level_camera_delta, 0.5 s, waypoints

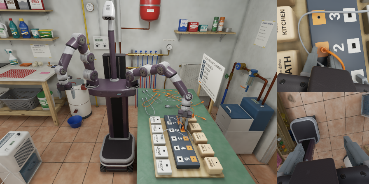R -557 629 1049, 0 100 0, -100 0 1, 94. L 331 756 851, -13 86 -48, -96 0 26, 26. Base. Camera 823, 1 48 88, 100 -1 0

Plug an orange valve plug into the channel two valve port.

R501500500500500500500 L507472517501498502501 B500500500
